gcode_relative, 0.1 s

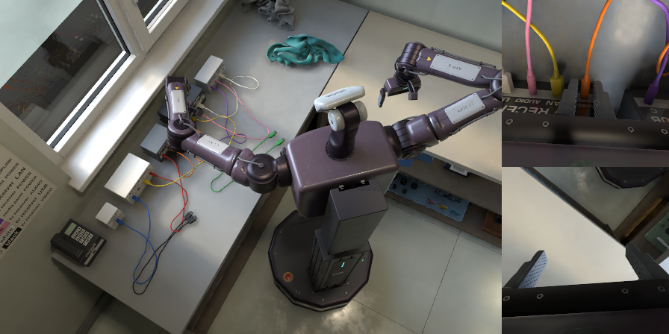R 329 -336 233, 0 0 -100, 0 100 0, 110. L 558 468 47, 2 2 -100, -74 67 0, 21. Base. Camera -437 278 1561, 43 -2 -90, -22 -97 -8

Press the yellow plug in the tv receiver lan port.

T2 G91 G1 X0.0 Y0.0 Z0.0 A0.0 B0.0 C0.0 S25.5
